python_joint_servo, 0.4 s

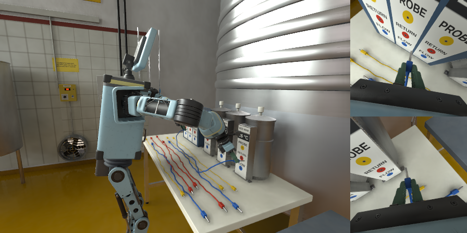R joints 100 65 -114 103 -131 55 -103, 523 -424 154, 52 -19 -83, -34 -94 0, 15. L joints 107 42 -124 108 -132 64 -76, 525 266 154, 53 19 -82, 35 -94 0, 15. Torso joints 512. Base. Camera -92 -1095 546, 35 92 -18, 93 -36 1
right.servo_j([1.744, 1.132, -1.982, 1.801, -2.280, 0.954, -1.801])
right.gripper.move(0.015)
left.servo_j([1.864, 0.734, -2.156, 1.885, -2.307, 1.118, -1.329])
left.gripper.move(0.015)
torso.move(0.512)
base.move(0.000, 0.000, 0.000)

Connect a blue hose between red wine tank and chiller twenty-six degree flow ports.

right.servo_j([1.703, 1.066, -2.048, 1.764, -2.302, 0.746, -1.967])
right.gripper.move(0.000)
left.servo_j([1.793, 0.699, -2.188, 1.832, -2.419, 0.918, -1.484])
left.gripper.move(0.000)
